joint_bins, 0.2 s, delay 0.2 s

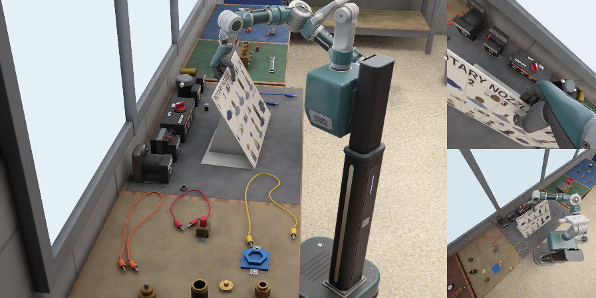R joints 121 -9 -88 74 113 -89 49, 385 237 249, -38 -27 -88, 72 51 -47, 18, tips 15 30 125, 21 63 126, 4 63 126, -12 64 122, -27 67 109. Torso joints 614. Base. Camera -1043 1586 1128, 63 -58 -52, -68 -74 0

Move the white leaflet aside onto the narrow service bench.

128 128 128 128 128 128 128 1 128 131 128 128 125 128 128 125 128 128 125 128 128 125 128 128 128 128 128
